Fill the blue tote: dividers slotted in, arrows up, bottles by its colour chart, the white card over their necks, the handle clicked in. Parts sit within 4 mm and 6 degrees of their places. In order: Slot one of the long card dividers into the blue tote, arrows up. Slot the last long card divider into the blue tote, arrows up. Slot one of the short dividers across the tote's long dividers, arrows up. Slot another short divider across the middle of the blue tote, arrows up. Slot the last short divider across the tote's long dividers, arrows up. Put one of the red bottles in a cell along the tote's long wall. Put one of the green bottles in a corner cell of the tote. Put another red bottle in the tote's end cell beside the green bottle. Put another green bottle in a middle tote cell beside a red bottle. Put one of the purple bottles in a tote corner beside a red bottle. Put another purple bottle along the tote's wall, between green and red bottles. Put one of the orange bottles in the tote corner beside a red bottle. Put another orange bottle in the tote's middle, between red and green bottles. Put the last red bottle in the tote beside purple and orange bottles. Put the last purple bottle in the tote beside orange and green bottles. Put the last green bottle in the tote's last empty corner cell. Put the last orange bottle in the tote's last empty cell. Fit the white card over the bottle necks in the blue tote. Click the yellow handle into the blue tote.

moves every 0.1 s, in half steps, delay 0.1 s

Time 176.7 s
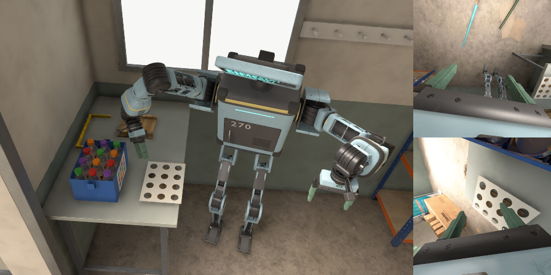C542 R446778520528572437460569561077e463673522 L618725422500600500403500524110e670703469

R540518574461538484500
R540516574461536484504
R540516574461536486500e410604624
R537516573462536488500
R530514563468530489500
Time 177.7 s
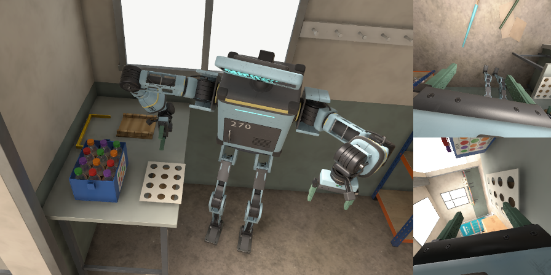C542 R462785549496525403499597525090e428708575 L618725422500600500403500524110e670703469

hold
hold
R500522500
R501546497
R500560496
R499564494502500499500
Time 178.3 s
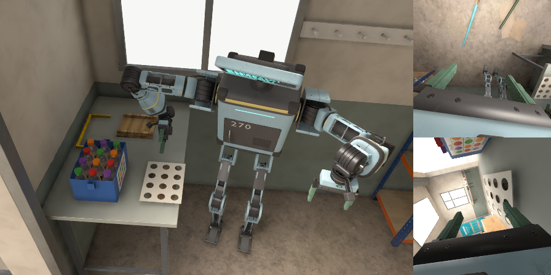C542 R462792548496525403500597525090e428712579 L618726422500600500403500524110e670703469

R500554487
R501538475
R500520469
R497508468
R498502470
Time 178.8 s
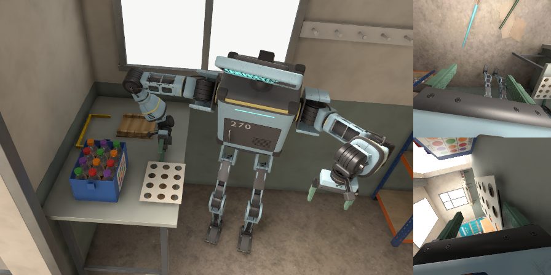C542 R462802541496525403500597525090e429720589 L618725422500600500403500524110e670703469

R500500473
R501500484
R500500496500500500494
hold
R501500502500500500494
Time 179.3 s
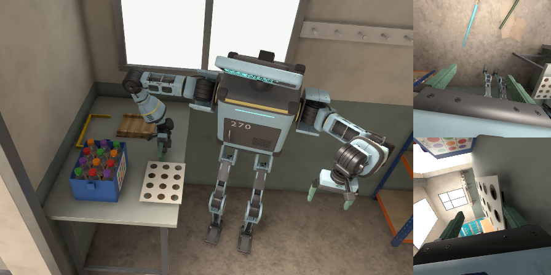C542 R461802538496525403500597525084e429719588 L618725422500600500403500524110e670703469

hold
R500500500500500500494
hold
R500500500500500500494
hold
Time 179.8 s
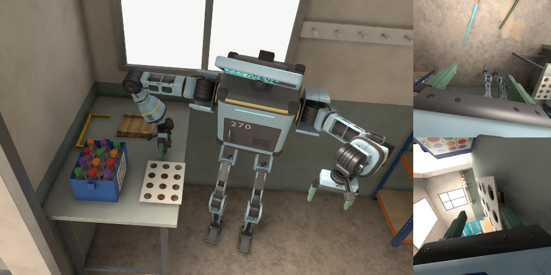C542 R461802538496525403500597525067e429719588 L618726422500600500403500524110e670703469

R500500500500500500494
hold
R500500500500500500494
hold
R500500500500500500494
